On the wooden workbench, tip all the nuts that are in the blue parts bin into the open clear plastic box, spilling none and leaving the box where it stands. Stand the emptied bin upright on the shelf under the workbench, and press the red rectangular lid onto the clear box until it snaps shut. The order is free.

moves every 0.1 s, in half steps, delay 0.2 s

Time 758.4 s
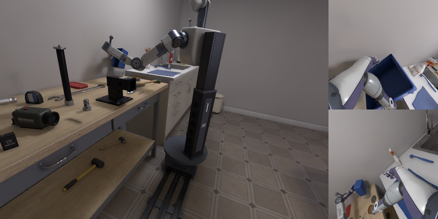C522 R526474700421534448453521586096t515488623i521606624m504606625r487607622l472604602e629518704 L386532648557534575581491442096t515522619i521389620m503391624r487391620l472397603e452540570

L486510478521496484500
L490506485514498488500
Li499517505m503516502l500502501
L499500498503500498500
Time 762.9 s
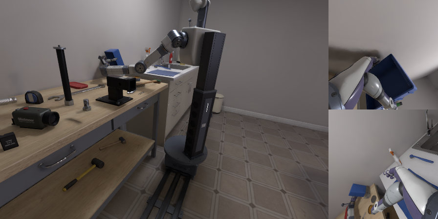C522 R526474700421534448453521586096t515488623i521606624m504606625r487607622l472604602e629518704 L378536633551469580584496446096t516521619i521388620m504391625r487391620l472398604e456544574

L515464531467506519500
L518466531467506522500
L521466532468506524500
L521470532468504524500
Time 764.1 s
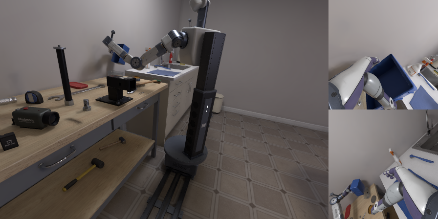C522 R526474700421534448453521586096t515488623i521606624m504606625r487607622l472604602e629518704 L393519646553550568579498439096t516521619i521388620m504391625r487391620l472398604e449537566

L546438417478510531500
L547434412476510530500
L544436414475510528500l500501501
L540436419475508528500
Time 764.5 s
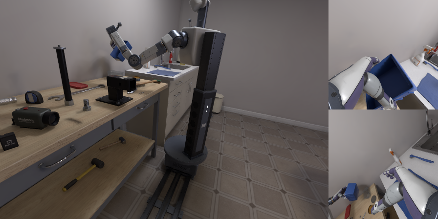C522 R526474700421534448453521585096t515488623i521606624m504606625r487607622l472604602e629518704 L401508631543571555576505435096t516521619i521388620m504391625r487391620l473399604e447532553

L535440429478508524500
L526454445483508518500
L518468462488506510500
L508484480
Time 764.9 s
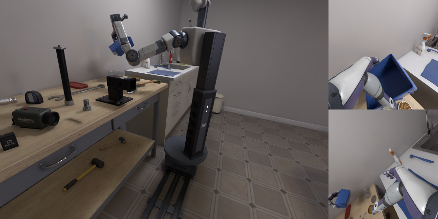C522 R527474700421534448453521586096t515488623i521606624m504606625r487607622l472604602e629518704 L408497616532585541571507430096t516521619i521388620m504391625r487391620l473399604e445524543

L501494494498500501500
L499498498
L500498500
hold
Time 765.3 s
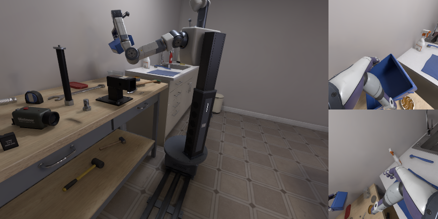C522 R526474700421534448453521586096t515488623i521606624m504606625r487607622l472604602e629518704 L409495613530587539571507429096t516521619i521388620m504391625r487391620l473399604e444522542

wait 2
B500500504
B499502510
B497504518
B495506525
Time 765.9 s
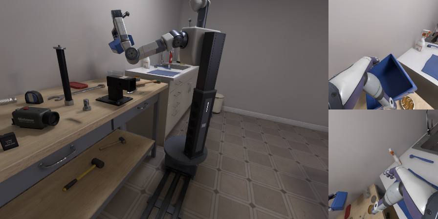C522 R526474700421534448453521585096t515488623i521606624m504606625r487607622l472604602e629518704 L409495613530587539571507430096t516521619i521388620m504391625r487391620l473399604e444522542

B495508532
B494510539
Li499517505m502517502l499501500 B493512545
B492514552
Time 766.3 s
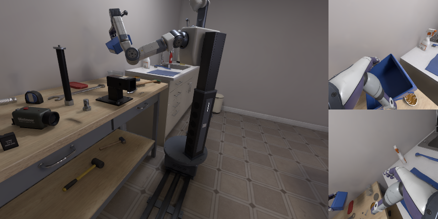C522 R515474693426534442446521581096t515488623i521606624m504606625r487607622l472604602e615518705 L406495596527587541576507436096t516521619i521388620m504391625r487391620l473399604e447522526

B491517558
Li499518505l499497499 B491519563
B492522569
B492524573
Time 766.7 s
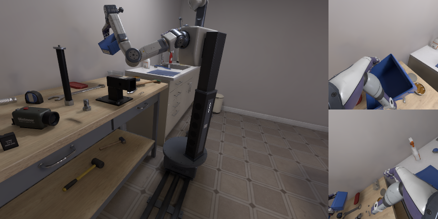C522 R496474676436533431434521572096t515488623i521606624m504606625r487607622l472604602e591518703 L402495564520587545585507448096t516521619i521388620m504391625r487391620l473403606e454522499

B492526577
B493528580
B494530583
B496532585
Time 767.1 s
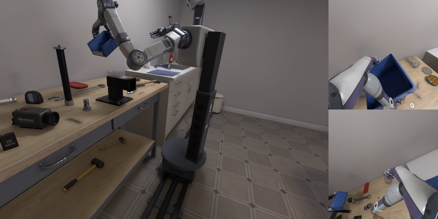C522 R471474648452534419420522556096t515488623i521606624m504606625r487607622l472604602e557518694 L403495518510587548594507467096t515521619i521388620m504391625r487391620l473402606e468522465

B498533587
B500534588
B502534589
B505534589
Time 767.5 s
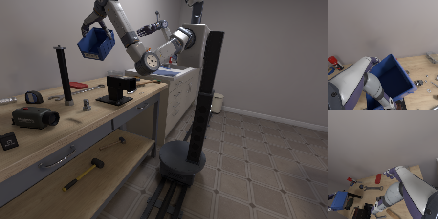C522 R447474609473534410409521535096t515488623i521606624m504606625r487607622l472604602e519518675 L414495467498587549599507491096t515521619i521388620m504391625r487391620l473402606e490522431

B507533588
Lt496478505l498496498 B508531586
B509530584
B511528582
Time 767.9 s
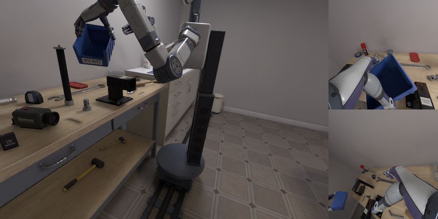C522 R430474565497534406403521511096t515488623i521606624m504606625r487607622l472604602e483518647 L434495419486587547598507517096t515521619i521388620m504391625r487391620l473402606e516522404

B512525578
B513523575
B513520570
B512518565
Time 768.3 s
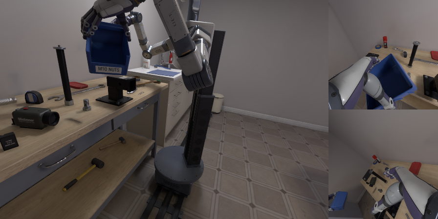C522 R423474524519534408403521488096t515488623i521606624m504606625r487607622l472604602e455518617 L460495382475587543592507539096t515521619i521388620m504390625r487390620l472402606e542522387

Li500519506l498495498 B511516560
B511513554
B511510547
L498498504499502498500 B509508541
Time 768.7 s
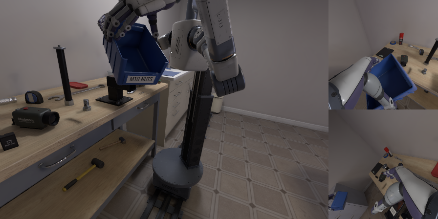C522 R422474492535534413407521471096t515488623i521606624m504606625r487607622l472604602e437518591 L484495360468587538583507555096t515521619i521388620m504390625r487390620l472402605e563522380

B507507535
B506506528
B505504520
Lm501517501l500499500 B503502512
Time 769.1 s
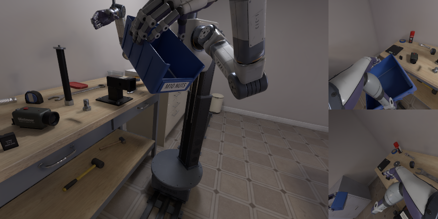C522 R423474474545534417411521460096t515488623i521606624m504606625r487607622l472604602e428518575 L500495349465587534577507564096t515521619i522387620m504390625r488390620l472399604e575522378

hold
hold
hold
hold
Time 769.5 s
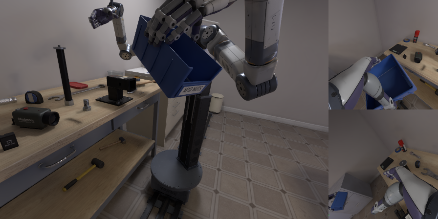C522 R424474468547534419412521458096t515488623i521606624m504606625r487607622l472604602e426518572 L504495346464587533575507566096t515521619i522388620m504391625r488390620l472400604e577522378

hold
hold
hold
hold
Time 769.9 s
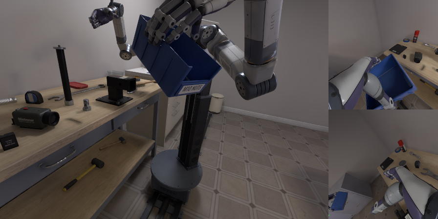C522 R424474469547534419412521458096t515488623i521606624m504606625r487607622l472604602e426518572 L504495347464587533575507566096t515521619i522388620m504391625r488390620l472400605e577522378

hold
hold
hold
Rt500499500i500502500
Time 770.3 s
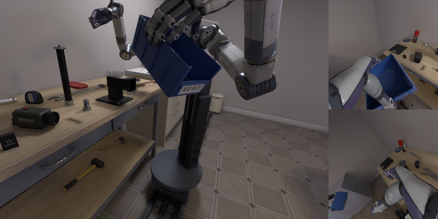C522 R424474469547534419412521458096t515488623i521606624m504606625r487607622l472604602e426518572 L504495347464587533575507566096t515521619i522388620m504391625r488390620l472400605e577522378

Rt500493497i500508496m500504498r500502499
Rt499485492i500516491m500512493r500509495l499505497
Rt500480488i500518488m500520487r500513492l499509494
Rt500483488i500519486m500519486r500520485l498516486 Lt497478505i498520506l500498499
Rt500490490l498516485
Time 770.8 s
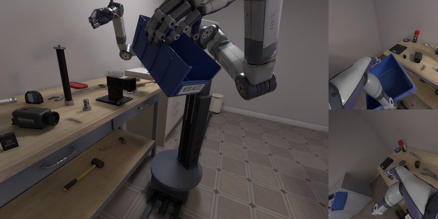C522 R424474469547534419412521458096t515478619i521614621m504614621r487612619l471607601e426518572 L504495347464587533575507566096t515521619i522388620m504391625r488390620l472400605e577522378

Rt500495494i500507493m500506494
Rr500504496
Rm500501499l500503496
R497502502499502496500t500504504i500493505m500495504r500496504l502495505
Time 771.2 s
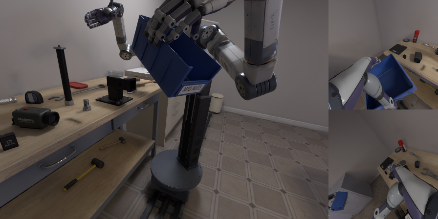C522 R424474469547534419412521458096t515464607i521629608m504630609r487629606l469623586e426518572 L504495347464587533575507566096t516521619i521387620m504391625r487391620l472399604e577522378

R489504505499506491500i500494505
R478506507498510482500t500504504i500494505m500495504l501496505
R471508510495516474500t500503503i500496504m500496504r500495504
R466510510495518470500t500503503m500496504
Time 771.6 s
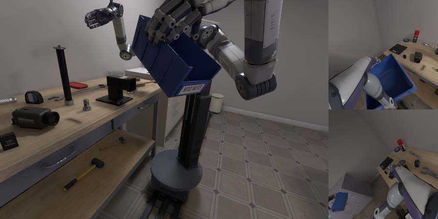C522 R423474469546531417412525460096t515467610i521624612m504626612r487626608l472617592e427518573 L504495347464587533575507566096t516521619i521387620m504391625r487390620l472399604e577522378

R462512511495520467500t500504503
R462512511494520466500t500502501i500498501m500499500
R462512511494522466500t500507503i500494502m500497500 Lt495478504i499520505m502517501l501500500
R463512512495522467500t500501500i500498501m500499501
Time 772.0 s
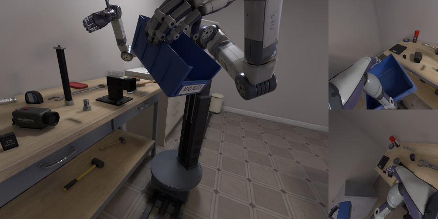C522 R415476471541519411415543470096t515471614i521621615m504622616r487622612l471618591e429521575 L504495347464587533575507566096t516521619i521387620m504391625r487390620l472399604e577522378

R463510512495522467500i500501499m500500501
R463512512494520466500
R463512510494520466500i500502499
R462512511494520466500
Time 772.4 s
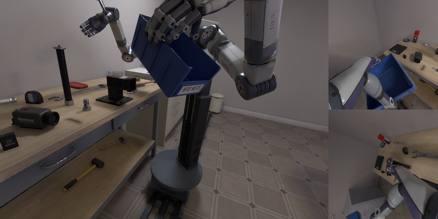C522 R407478473530506405423561480096t515473614i521619615m504621616r487622612l471618591e430523576 L504495347464587533575507566096t516520619i521388620m504390624r487390620l472399604e577522378

R464512511495520467500
R464514514494522466500
R464516514494522466500
R464516514494522466500e504510499
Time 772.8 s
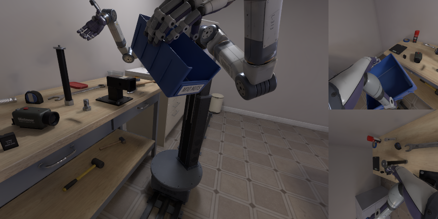C522 R399480475516497401438577487096t515473614i521621615m504621616r487622612l471618591e431524577 L504495347464587533575507566096t516520619i521388620m504390624r487390620l472399604e577522378

R464516514495522467500e504510495
R466518513494522468500
R465518516492522467500
R465520516492522467500
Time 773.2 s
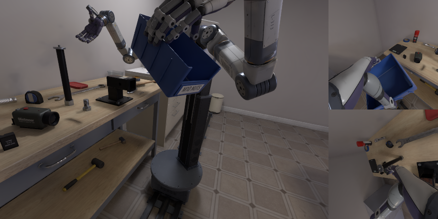C522 R391483478499490400456590492096t515473614i521621615m504621616r487622612l471618591e432526577 L504495347464587533575507566096t516520619i521388620m504390624r487390620l472399604e577522378

R466520518494522468500 Lt494478504i499520506
R466522518494522468500
R466522518491522468500
R466522518491522468500
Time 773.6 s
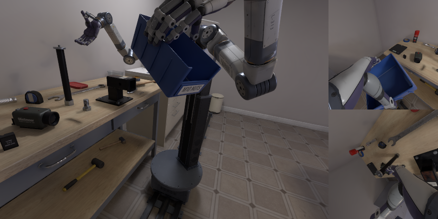C522 R383487482481487403477597492096t515473614i521621615m504621616r487622612l471618591e432527577 L504495347464587533575507566096t516520619i521387620m504390624r487390620l472399604e577522378

R465524520491524468500
R465522520492524469500
R465524520491524468500
R468526521492522469500
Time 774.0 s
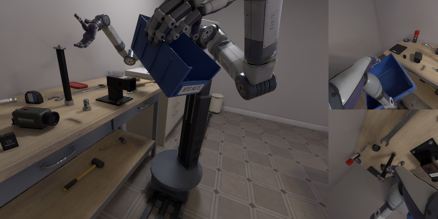C522 R375492486463488408498599488096t515473614i521621615m504621616r487622612l471618591e433529577 L504495347464587533575507566096t516520619i521387620m504390624r487390620l472399604e577522378

R468528521492524469500
R468526521492524469500
R468526521491524468500
R470526520491524468500e501510490
